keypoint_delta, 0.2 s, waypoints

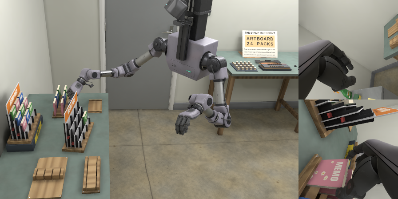R -492 1071 1800, -64 76 -11, 6 -9 -99, 46, tips 15 5 124, 24 89 126, 5 44 69, -11 40 61, -27 38 56. L 218 896 1243, -22 80 -55, 74 50 45, 14, tips 15 -32 124, 22 -62 125, 5 -61 125, -12 -62 122, -31 -63 110. Base. Camera 1189, 3 50 87, 100 -6 0

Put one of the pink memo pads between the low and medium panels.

R500500500501499485499502515t501508500i499492500m500500497r500501498l500501498 L500500500503502502497497498t500500500i500499500m500500500r500500500l500500500 B500500500
